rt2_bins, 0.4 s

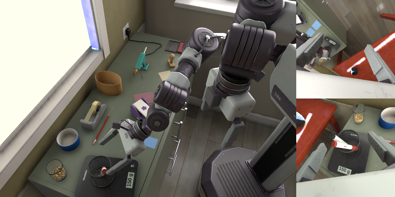R 801 -9 168, 79 7 -61, 8 -100 0, 104. L 515 102 410, 0 0 -100, 0 100 0, 104. Camera 764 366 871, -18 -63 -75, -96 26 1

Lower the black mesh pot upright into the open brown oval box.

0 140 128 108 128 128 128 0 128 128 128 128 128 128 0
